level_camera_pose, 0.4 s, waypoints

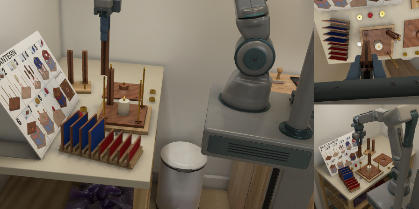R -138 296 1058, -1 100 1, 6 0 100, 22. Base. Camera 619, 4 44 90, 100 -8 0
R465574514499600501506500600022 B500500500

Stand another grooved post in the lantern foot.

R465576515500600500506500600000
